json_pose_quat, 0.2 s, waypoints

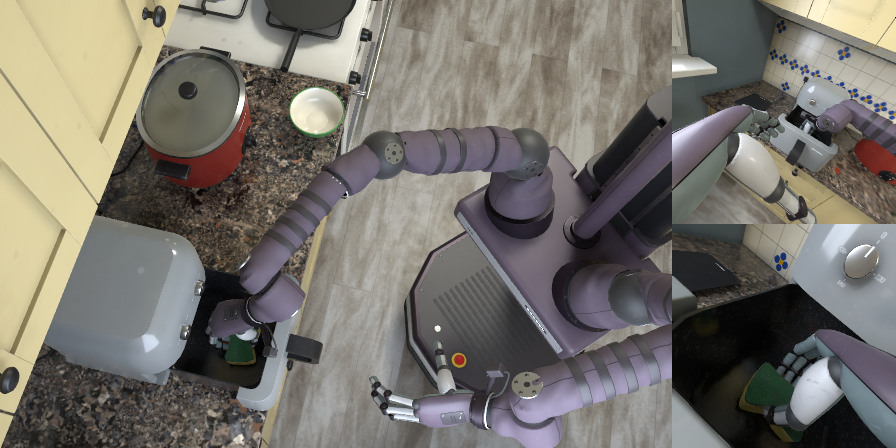R 812 -185 67, 5 10 -99, 85 -52 -1, 35, tips 15 9 140, 22 60 141, 4 59 141, -13 58 137, -27 54 121. L 570 70 301, -4 -82 -58, -100 2 4, 114, tips 15 24 137, 21 -109 141, 4 -109 141, -13 -110 136, -28 -111 118. Camera 832 179 1536, -22 -31 -93, -85 53 3
{"right": {"position": [0.812, -0.185, 0.067], "rotation": [0.032, -0.872, -0.486, -0.046], "gripper": 0.035, "thumb": [0.015, 0.009, 0.140], "index": [0.022, 0.060, 0.141], "middle": [0.004, 0.059, 0.141], "ring": [-0.013, 0.058, 0.137], "little": [-0.027, 0.054, 0.121]}, "left": {"position": [0.570, 0.070, 0.301], "rotation": [0.341, 0.628, -0.627, 0.310], "gripper": 0.114, "thumb": [0.015, 0.024, 0.137], "index": [0.021, -0.109, 0.141], "middle": [0.004, -0.109, 0.141], "ring": [-0.013, -0.110, 0.136], "little": [-0.028, -0.111, 0.118]}}

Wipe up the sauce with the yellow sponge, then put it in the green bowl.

{"right": {"position": [0.792, -0.196, 0.055], "rotation": [0.039, -0.870, -0.490, -0.044], "gripper": 0.021, "thumb": [0.015, 0.018, 0.139], "index": [0.021, 0.056, 0.140], "middle": [0.004, 0.055, 0.140], "ring": [-0.013, 0.056, 0.136], "little": [-0.027, 0.055, 0.121]}, "left": {"position": [0.570, 0.069, 0.301]}}
